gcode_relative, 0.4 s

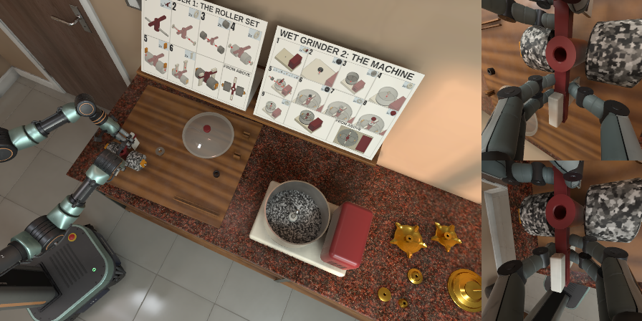R 628 -18 108, 4 46 -89, 40 -82 -40, 11, tips 0 -14 145, 12 16 146, -12 12 146. L 712 20 110, 14 -46 -88, -33 81 -48, 14, tips 0 17 145, 12 -14 146, -12 -14 146. Base. Camera 688 -728 1300, 26 28 -92, 74 -67 0

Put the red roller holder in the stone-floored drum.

T1 G91 G1 X-0.7 Y0.3 Z37.8 A0.0 B0.0 C0.0 S0.0
T1 M100 (index) 0.0 -0.8 -1.0
T2 G91 G1 X-0.9 Y0.5 Z37.0 A0.0 B0.0 C0.0 S0.0
